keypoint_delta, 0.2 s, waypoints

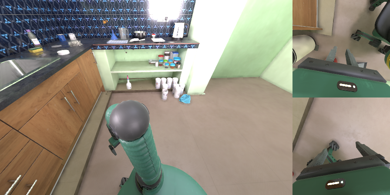R -168 690 299, 0 100 0, 62 1 78, 110. L -418 589 -278, 0 100 0, 100 0 1, 35. Base. Head -78 40. Camera 1120, 0 65 76, 100 0 0

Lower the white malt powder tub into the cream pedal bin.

R499500499501500501501499501 L499501499501500500501500500 B489490495
